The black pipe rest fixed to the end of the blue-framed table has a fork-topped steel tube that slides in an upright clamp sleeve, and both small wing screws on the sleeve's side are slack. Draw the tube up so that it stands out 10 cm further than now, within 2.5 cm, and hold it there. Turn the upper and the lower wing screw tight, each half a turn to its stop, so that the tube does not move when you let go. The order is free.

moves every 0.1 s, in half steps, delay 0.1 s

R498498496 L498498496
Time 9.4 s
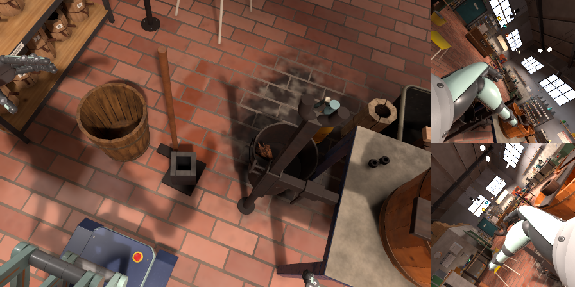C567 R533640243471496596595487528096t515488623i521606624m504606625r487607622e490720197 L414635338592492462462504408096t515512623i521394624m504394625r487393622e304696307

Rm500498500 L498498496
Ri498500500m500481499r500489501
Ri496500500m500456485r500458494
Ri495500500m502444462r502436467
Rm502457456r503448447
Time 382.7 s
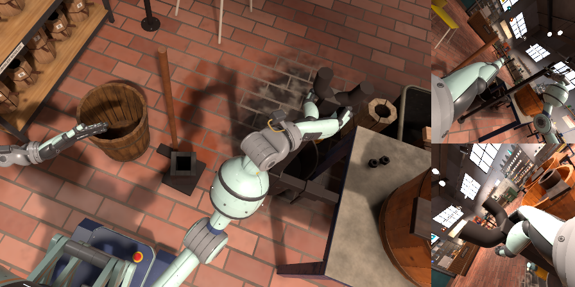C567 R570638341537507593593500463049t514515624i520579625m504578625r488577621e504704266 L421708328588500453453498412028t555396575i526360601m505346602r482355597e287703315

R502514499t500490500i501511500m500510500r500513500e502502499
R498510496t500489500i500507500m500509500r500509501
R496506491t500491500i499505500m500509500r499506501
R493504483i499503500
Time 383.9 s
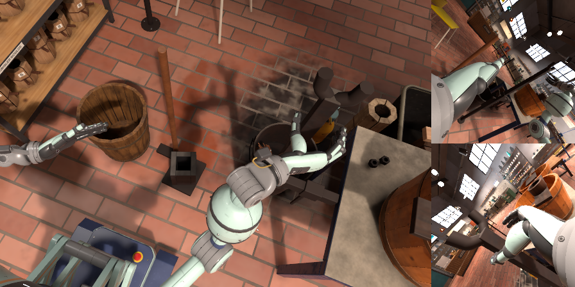C567 R563642322538508592593500462084t515497624i521597625m504596625r487597622e509716261 L421708328588500453453498412028t555396575i526360601m505346602r482355597e287703315

Re497502503
hold
hold
R498500496
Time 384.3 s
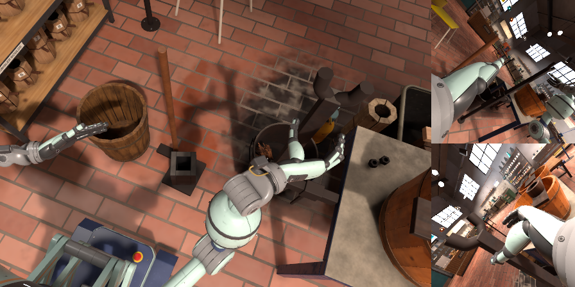C567 R562642319538509592593500462084t515497624i521597625m504596625r487597622e510717260 L421708328588500453453498412028t555396575i526360601m505346602r482355597e287703315

R498508496e497512503 L500506496e510520509
R499522498e497526503 L498522496e510534509
R499540498e497542503 L499540498e510550509
R499550498e497554503 L499550498e510562509
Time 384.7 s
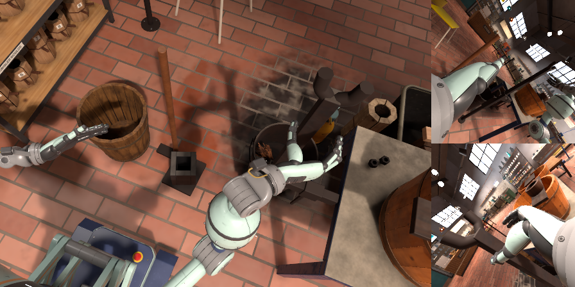C567 R562646319538509592593500462084t515497624i521597625m504596625r487597622e510720259 L421712328588500453453498412028t555396575i526360601m505346602r482355597e287705315

R499552498e495554504 L501550497e510564509
R499542498e495546504 L500542496e509554507
R498536496e495540504 L500536496e509548507
R498530496e497534503 L500530496e509542507
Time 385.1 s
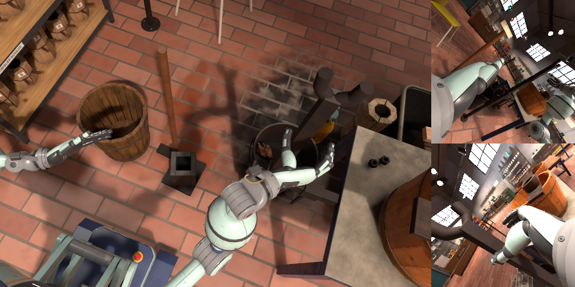C567 R562656319538508592593500462084t515497624i521597625m504596625r487597622e510730259 L422722328588500453453498412028t555396575i526360601m505346602r482355597e287715315

R499532498e497534503 L499528498e509542507
R499530498e496532506 L499526498e509540507
R498520496e497524508 L499518498e509532507
hold
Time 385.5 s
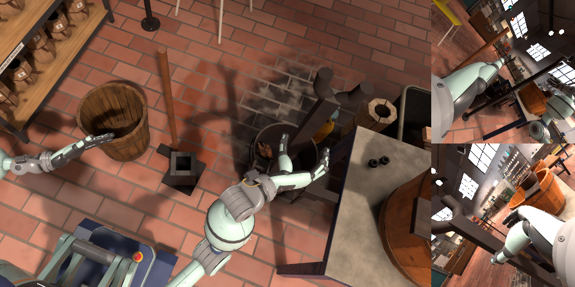C567 R562663319538509592593500462084t515497624i521597625m504596625r487597622e510737259 L421728328588500453453498412028t555396575i526360601m505346602r482355597e287722315

hold
R498494496 L500494496
hold
hold
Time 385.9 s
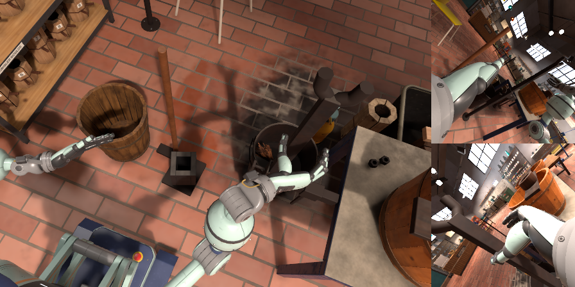C567 R561663319538509592593500462084t515497624i521597625m504596625r487597622e510738260 L421729328588500453453498412028t555396575i526360601m505346602r482355597e287723315

Ri499500500
Rt500498500i498503500m500486498r500493500
Rt500494500i496506500m501461482r501466492
Rt500492499i495508499m502453463r502447469
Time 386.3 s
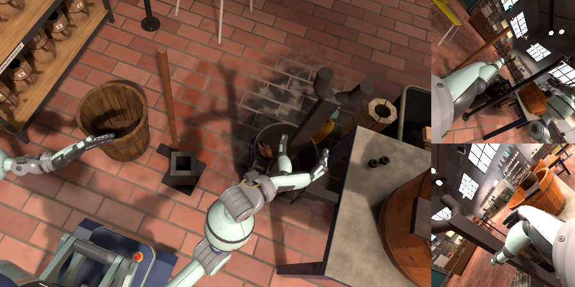C567 R562663319538509592593500462082t515496624i520599625m504588624r487593622e510738260 L421729328588500453453498412028t555396575i526360601m505346602r482355597e287723315

Rt500493499m502464453r502454451
Rr502477455
Rr501495474
hold
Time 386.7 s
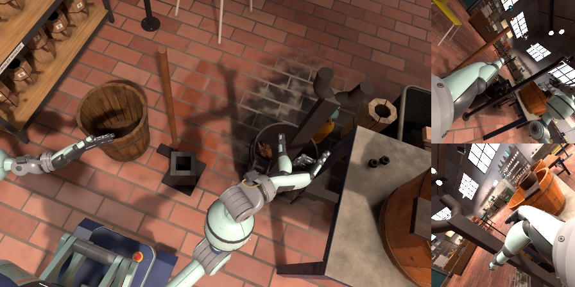C567 R562663319538509592593500462070t515488623i516604624m506544576r490540572e510738260 L421729328588500453453498412028t555396575i526360601m505346602r482355597e287723315

Rm500500499r500500497
hold
Rr500500499
hold
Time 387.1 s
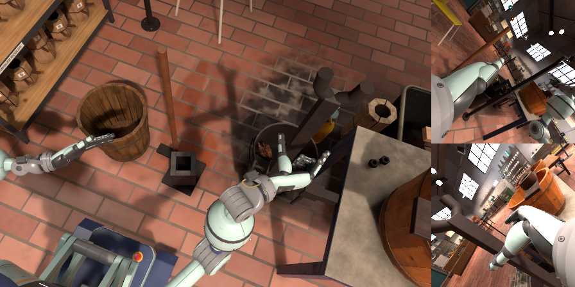C567 R562663319538509592593500462071t515488623i516604624m506543575r490540567e510738260 L421729328588500453453498412028t555396575i526360601m505346602r482355597e287723315

hold
hold
hold
hold
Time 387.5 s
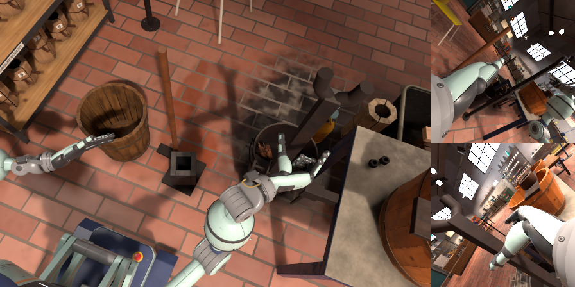C567 R562663319538509592593500462071t515488623i516604624m506544575r490540566e510738260 L421729328588500453453498412028t555396575i526360601m505346602r482355597e287723315

hold
hold
hold
hold
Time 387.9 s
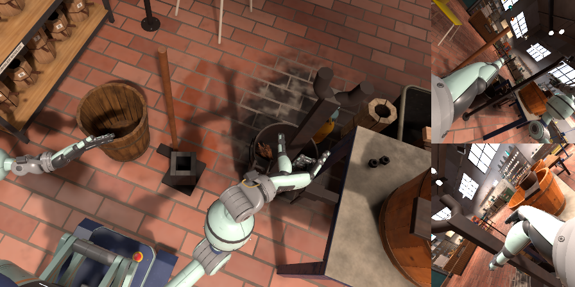C567 R562663319538509592593500462071t515488623i516604624m506544575r490540566e510738260 L421729328588500453453498412028t555396575i526360601m505346602r482355597e287723315

hold
hold
hold
hold
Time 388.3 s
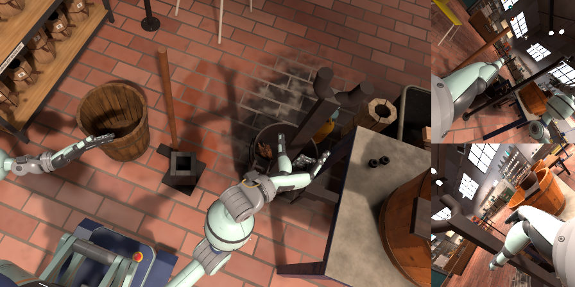C567 R562663319538509592593500462071t515488623i516604624m506544575r490540566e510738260 L421729328588500453453498412028t555396575i526360601m505346602r482355597e287723315

hold
hold
hold
hold
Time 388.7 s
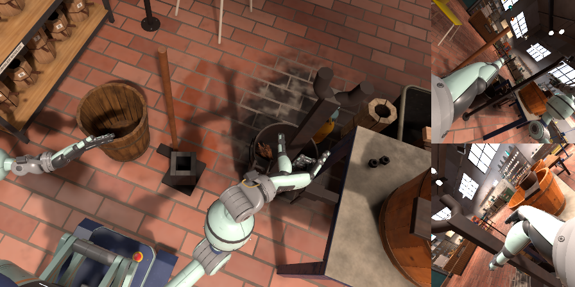C567 R562663319538509592593500462071t515488623i516604624m506544575r490540566e510738260 L421729328588500453453498412028t555396575i526360601m505346602r482355597e287723315

hold
hold
hold
hold
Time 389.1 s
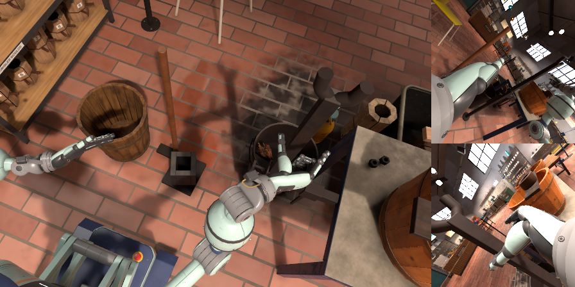C567 R562663319538509592593500462071t515488623i516604624m506544575r490540566e510738260 L421729328588500453453498412028t555396575i526360601m505346602r482355597e287723315

R488496498494502496500t500507502i499498501
R478494499487502490500t500510502i499495501
R462492499478504483500t500513501i499492501
R456494499472504479500t500512500i500490500
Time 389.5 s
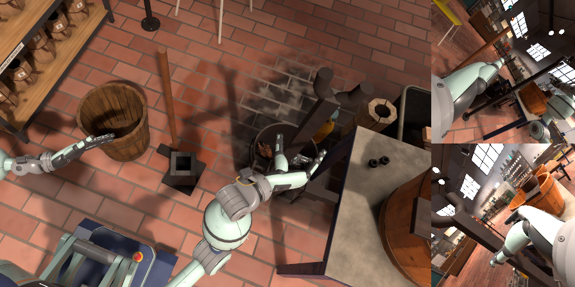C567 R559663319539512591592493461061t515495625i515600625m506544575r490540566e510738260 L421729328588500453453498412028t555396575i526360601m505346602r482355597e287723315

R451496503469506478500t500510500i500490500
R453502507469506478500t500504500i500490500
R456506508469504478500t500505500i500495500
R459510511468504481500t500504500i500495500
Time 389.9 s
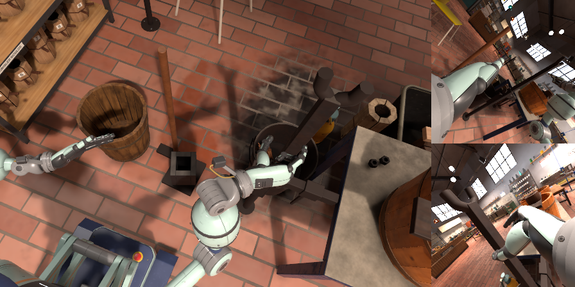C567 R549663320547525585587470461045t515506625i515587626m506544575r490540566e511737259 L421729328588500453453498412028t555396575i526360601m505346602r482355597e287723315

R462514512466504482500
R462518514466504482500t501515499i501484499m500500498r500501498e503498497
R468522516466504482500t500501500i500499500m500500499r500501500e501504497
R470524517467504484500t501509499i501492499m500500499r500500499e498506501
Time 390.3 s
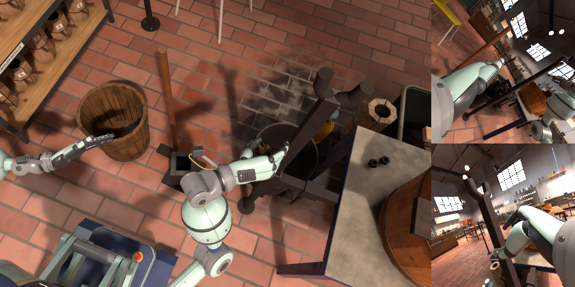C567 R542668323554537576580450468030t515515624i515577625m506544574r490540565e511736259 L421729328588500453453498412028t555396575i526360601m505346602r482355597e287723315

R469528520467502484500t500494500i500507500m500500501r500500501
R474530520465502484500
R478534520465504484500
R478536520465504484500
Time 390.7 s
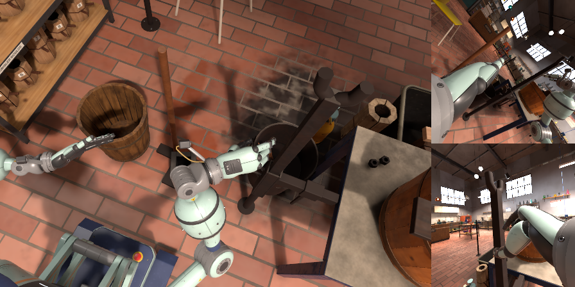C567 R536674327561547564572434480036t515512624i515582625m506544574r490541566e512736258 L421729328588500453453498412028t555396575i526360601m505346602r482355597e287723315

R481540521465504484500
R483540522464502487500
R488542523464502487500
R488544523464502487500
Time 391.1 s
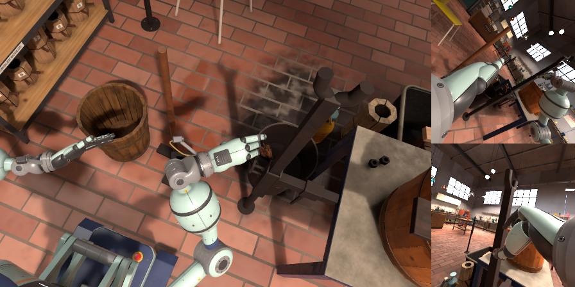C567 R533683332568555548564423496037t515511624i515583625m506544574r490541566e511737258 L421729328588500453453498412028t555396575i526360601m505346602r482355597e287723315

R490546522464504487500e498506501
R490548522464504487500e495506504
R493548520464502487500
R493550520465502489500
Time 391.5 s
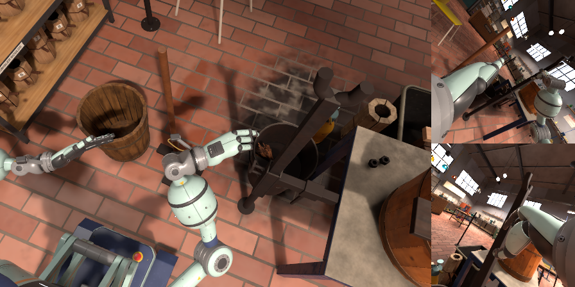C567 R531693336576557532556418515037t515511624i515583625m506544574r490541566e511738258 L421729328588500453453498412028t555396575i526360601m505346602r482355597e287723315

R497552519465502489500
R497554519464502487500
R499554518462502488500
R502554519463502490500
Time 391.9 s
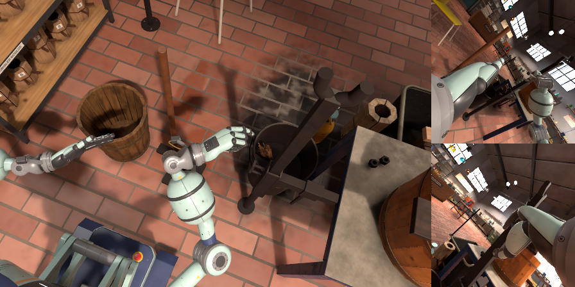C567 R531705340581556515548420535037t515511624i515583625m506544574r490541566e510740259 L421729328588500453453498412028t555396575i526360601m505346602r482355597e287723315

R502554519465502489500
R503556516465502489500e492506508
R504558514463502490500e492506508
R507558512463504490500
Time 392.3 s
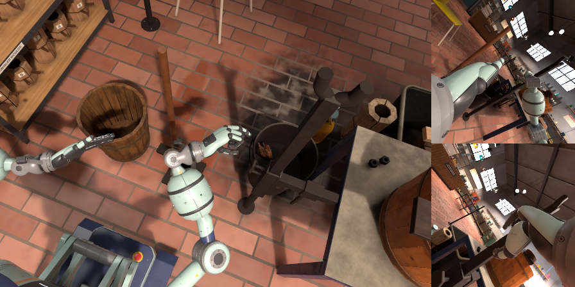C567 R532716344586551499543428554037t515511624i515583625m506544574r490541566e510742259 L421729328588500453453498412028t555396575i526360601m505346602r482355597e287723315

R507560512463502490500
R507560512466502491500
R508560509464502491500
R510560509463502490500
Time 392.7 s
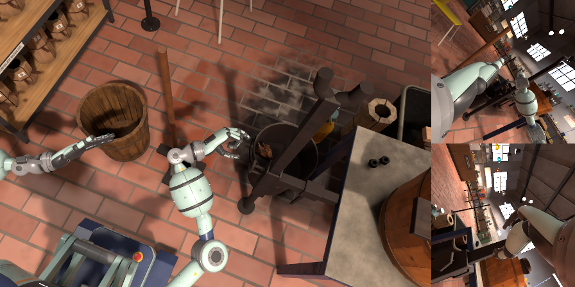C567 R534729346590541484540441571037t515511624i515583625m506544574r490541566e509744260 L421729328588500453453498412028t555396575i526360601m505346602r482355597e287723315

R511562506463502490500
R512562503464502491500
R514562503464502491500
R516562502464502491500
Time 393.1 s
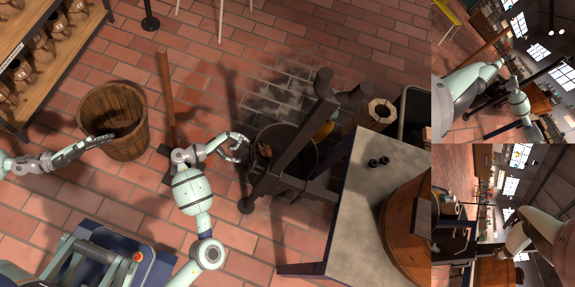C567 R537742348592529473537459583037t515511624i515583625m506544574r490541566e507748261 L421729328588500453453498412028t555396575i526360601m505346602r482355597e287723315

R515562500464502491500e484514509
R516562497464500491500e486512513
R518560497463500490500
R519562494464502491500
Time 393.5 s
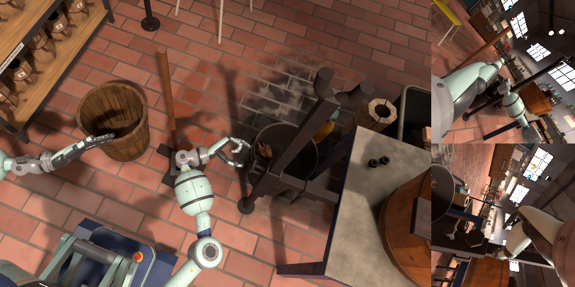C567 R541754348593513466536480591037t515511624i515583625m506544574r490541566e506750261 L421729328588500453453498412028t555396575i526360601m505346602r482355597e287723315

R517556493466502493500
R516548491471502493500
R512538493476500495500
R508526494484500498500
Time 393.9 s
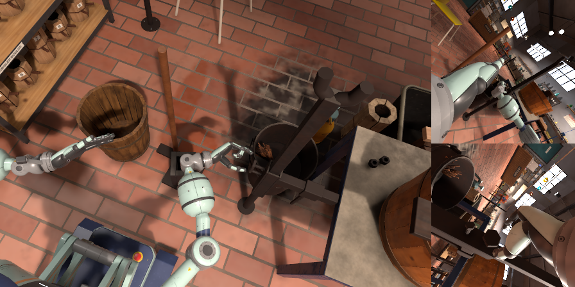C567 R544766348593499463537499593037t515511624i515583625m506544574r490541566e504754261 L421729328588500453453498412028t555396575i526360601m505346602r482355597e287723315

R504510494493500499500
hold
hold
hold
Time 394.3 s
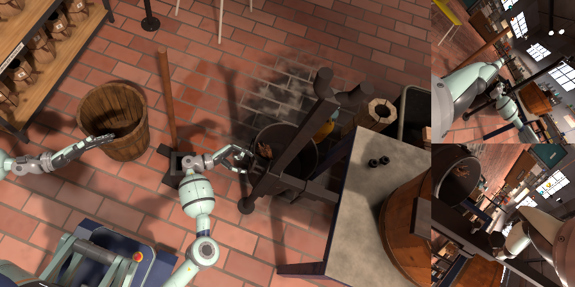C567 R545768347593496463537504593037t515511624i515583625m506544574r490541566e504755261 L421729328588500453453498412028t555396575i526360601m505346602r482355597e287723315

R507496495
R514494492
R517494489
R515496489
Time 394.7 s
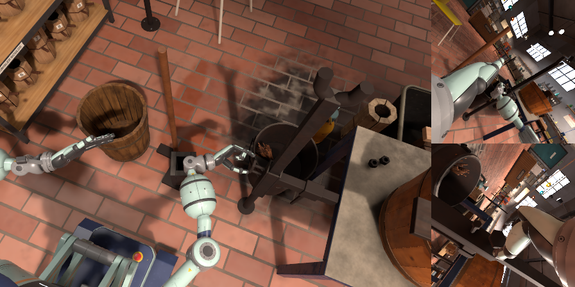C567 R547768347593496463537503593037t515511624i515583625m506544574r490541566e504755261 L421729328588500453453498412028t555396575i526360601m505346602r482355597e287723315

R514498492
R512498493
hold
R502498495
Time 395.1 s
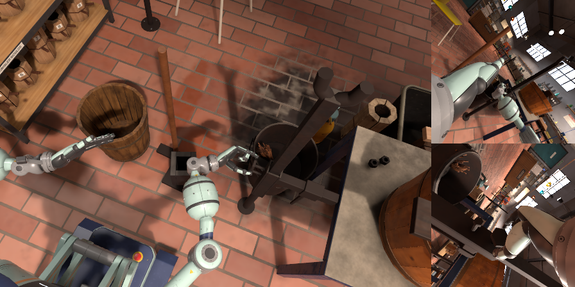C567 R550768345593496463537503593037t515511624i515583625m506544574r490541566e506755259 L421729328588500453453498412028t555396575i526360601m505346602r482355597e287723315

hold
hold
hold
Rt500505500i500496500
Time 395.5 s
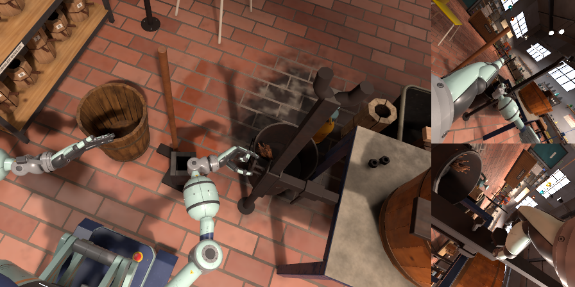C567 R550768345593496463537503593037t515511624i515583625m506544574r490541566e506755259 L421729328588500453453498412028t555396575i526360601m505346602r482355597e287723315

Rt500506500i500495500
Ri500495500
Rt500504500i500495500
Rt500503500i500495500
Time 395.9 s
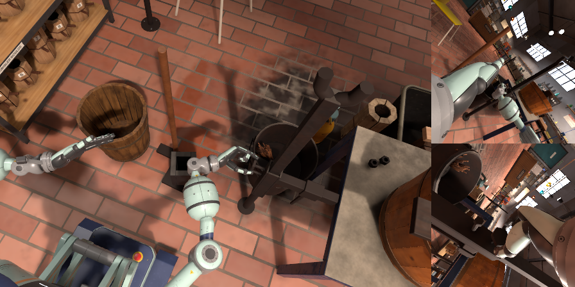C567 R550768345593496463537504593030t515516624i515578625m506544574r490541566e506755259 L421729328588500453453498412028t555396575i526360601m505346602r482355597e287723315

Rt500503500
Rt500504500i500501500
Rt500505499i500494499
Rt501517497i502482497m500500497r500500497
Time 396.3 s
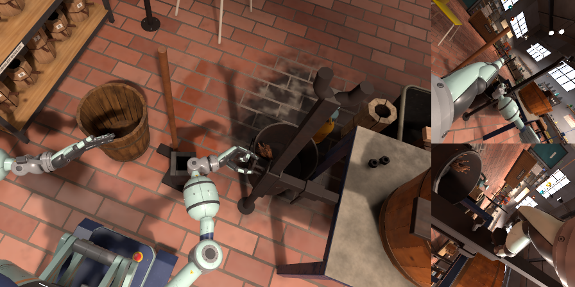C567 R550768345593496463537503593027t515518624i515577625m506544574r490541566e506755259 L421729328588500453453498412028t555396575i526360601m505346602r482355597e287723315

Rt502527493i503471492
R498498496508500499500t502530492i504469491m500500497r500500497
R498496496522500495500t502531491i504469490m500500497r500500497
R498496496533500495500m500500497
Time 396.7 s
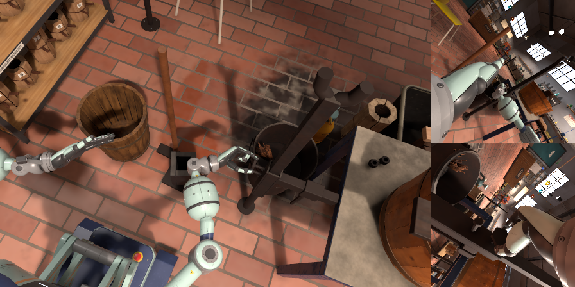C567 R550768345593497463537500593024t515520624i515574625m506544571r490541563e506755259 L421729328588500453453498412028t555396575i526360601m505346602r482355597e287723315

R498496496536500493500i504469490m500500497r500500497
R498494496536500493500t505531490m500500497r500501497
R498494496538500493500e482508514
R498494496538498493500m500500497r500501497
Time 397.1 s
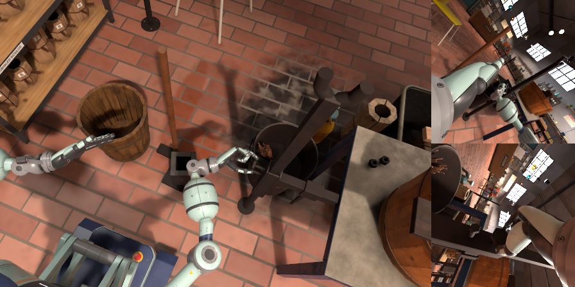C567 R550768345593503463536475590024t514520624i515574625m506544567r490541559e505757258 L422729328588500453453498412028t555396575i526360601m505346602r482355597e287723315

R498494496536496493500
R500496496535496491500m500500497r500501498
R500496496537498491500
R500494496537498491500
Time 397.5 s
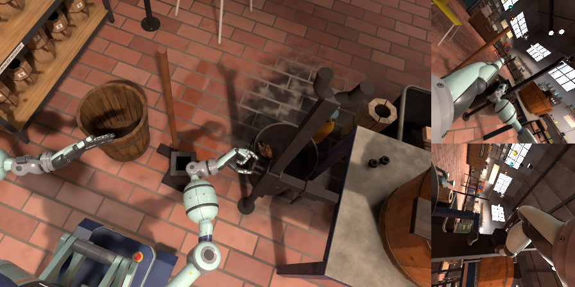C567 R550768345594508467532451581024t514519624i515573625m506544564r490542557e505759258 L421729328588500453453498412028t555396575i526360601m505346602r482355597e287723315

R499494494536496493500m500501499r500501499
R499496494535494491500
R499496494535494491500
R499496494537494491500
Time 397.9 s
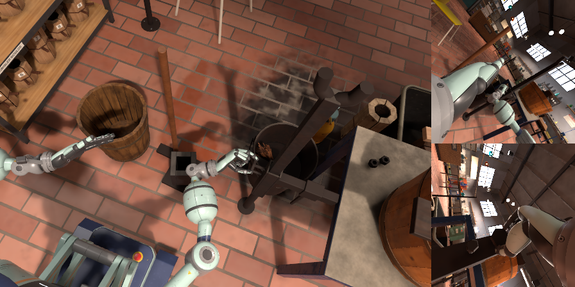C567 R550768345596512474527430566025t514519624i515573625m506545563r490543556e504761258 L421729328588500453453498412028t555396575i526360601m505346602r482355597e287723315

R499496494537494489500
R499496494535494490500t507533491i504471491
R499496494535494490500
R499496494537492489500
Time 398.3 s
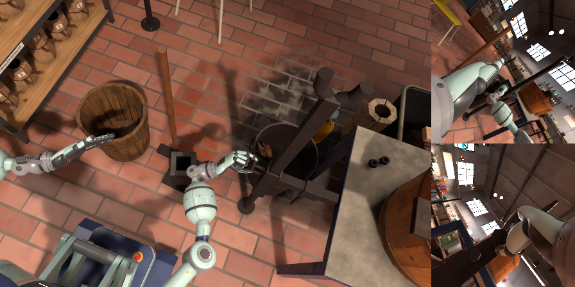C567 R550768345597512481520414547025t513519624i516572625m506545563r490544555e502764258 L421729328588500453453498412028t555396575i526360601m505346602r482355597e287723315

R499498494536492487500
R499498494534492488500
R501498491534492488500t512533490
R501496491528494488500
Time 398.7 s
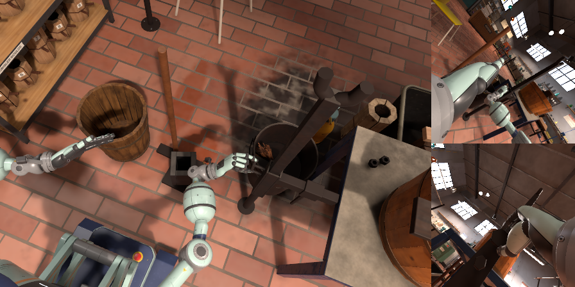C567 R550768345599508490511404526024t508520624i519572625m506545563r490544555e498766260 L421729328588500453453498412028t555396575i526360601m505346602r482355597e287723315

hold
R499496494507500497500t517532490i500471490
R499496494504500498500
hold
